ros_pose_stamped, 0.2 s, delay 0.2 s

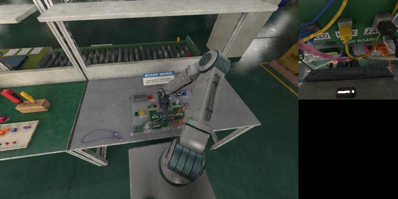R 355 -37 36, -55 0 -83, -3 -100 2, 16. Base. Camera -5 138 802, 60 -10 -79, -16 -99 0
pose: {position: {x: 0.3553, y: -0.0369, z: 0.0361}, orientation: {x: 0.957, y: -0.017, z: -0.290, w: 0.003}}
gripper: {position: 0.0165}
base: {forward: 0.0000, left: 0.0000, turn_left: 0.000}

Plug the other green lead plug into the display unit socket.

pose: {position: {x: 0.3551, y: -0.0370, z: 0.0285}, orientation: {x: 0.959, y: -0.018, z: -0.281, w: 0.004}}
gripper: {position: 0.0004}
base: {forward: -0.0003, left: 0.0000, turn_left: 0.000}
